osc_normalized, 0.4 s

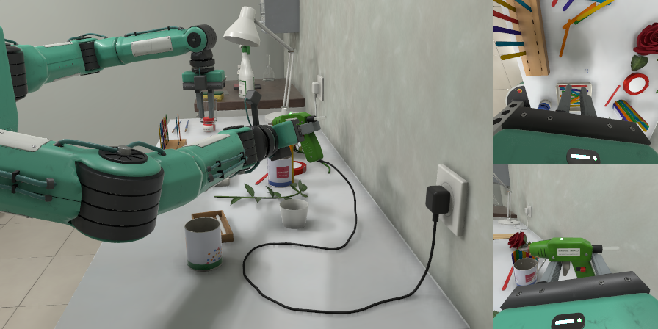R 734 241 182, 68 73 -3, 69 -62 37, 55. L 488 553 162, 1 3 -100, 99 -16 1, 17. Base. Camera 636 -801 438, -3 95 -30, 100 2 -4

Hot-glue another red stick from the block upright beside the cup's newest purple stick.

[0.000, 0.000, 0.000, 0.000, 0.000, 0.000, 0.00, -0.452, 0.379, -0.004, 0.013, -0.005, 0.137, 0.68, 0.000, 0.000, 0.000]
